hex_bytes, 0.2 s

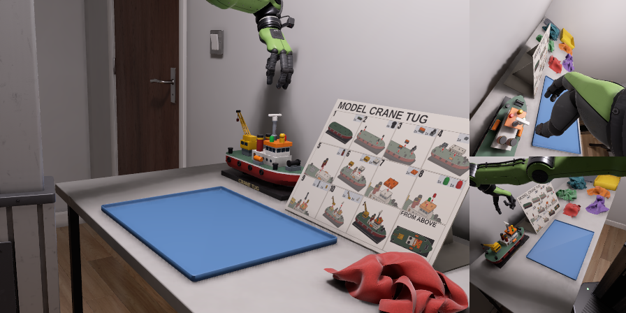R 112 101 1378, -12 99 2, 35 6 -93, 59, tips 15 10 124, 24 84 125, 7 84 125, -10 40 66. Base. Camera 397, 1 22 98, 100 -2 0

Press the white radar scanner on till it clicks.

7A07F077D83F6B96DD5F3800800800800800800800800800800800800800800800
